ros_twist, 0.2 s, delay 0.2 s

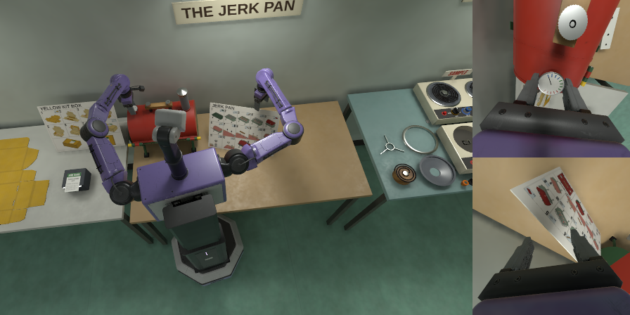R 455 -515 322, 0 0 -100, -55 84 0, 74. L 641 183 318, 0 1 -100, -99 13 0, 48. Base. Camera -503 -68 1591, 46 -14 -88, -30 -95 0

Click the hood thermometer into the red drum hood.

right_twist: {linear: {x: 0.000, y: 0.000, z: 0.000}, angular: {x: 0.00, y: 0.00, z: 0.00}}
right_gripper: {position: 0.074}
left_twist: {linear: {x: 0.000, y: 0.000, z: 0.000}, angular: {x: 0.00, y: 0.00, z: 0.00}}
left_gripper: {position: 0.038}
cmd_vel: {linear: {x: 0.000, y: 0.000}, angular: {z: 0.00}}
